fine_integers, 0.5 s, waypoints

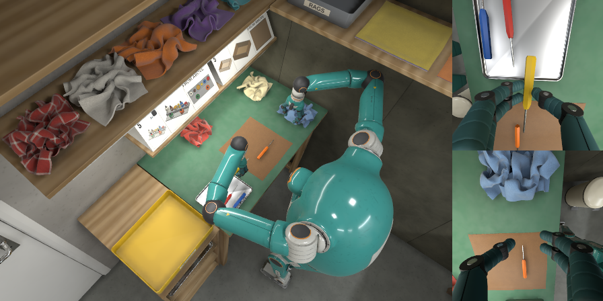R 392 -356 143, 0 1 -100, -100 -1 0, 39, tips 0 -29 145, 12 28 147, -12 28 147. L 437 28 79, 0 0 -100, 100 -1 0, 11, tips 0 14 145, 12 -13 147, -12 -14 147. Base. Camera 65 607 1422, 31 -41 -86, -78 -62 1
39230,-35618,14336,-22262,22068,4,3937,0,-2881,14541,1152,2765,14676,-1151,2766,14676,43706,2766,7900,22286,22115,-14,1074,0,1438,14550,1151,-1304,14680,-1152,-1389,14679,0,0,0

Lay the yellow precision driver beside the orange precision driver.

39228,-35618,14332,-22255,22062,12,3978,0,-2913,14548,1152,2803,14683,-1151,2803,14683,43157,-13367,6746,22300,22123,-36,0,0,398,14110,1151,-423,14373,-1151,-516,14383,-21,-1,0
